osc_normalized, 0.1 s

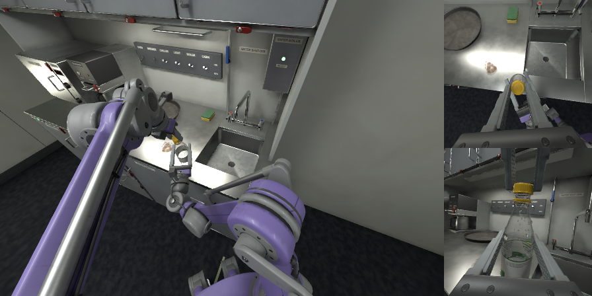R 514 -26 155, 94 -26 21, -27 -96 1, 58. L 476 -14 249, 41 -21 -89, -55 -84 -5, 30. Camera 32 -29 638, 63 -25 -74, -37 -93 0

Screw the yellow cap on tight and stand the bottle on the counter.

[0.000, 0.000, 0.000, 0.000, 0.000, 0.000, -0.34, 0.000, 0.000, 0.000, 0.000, 0.000, 0.000, 1.00]
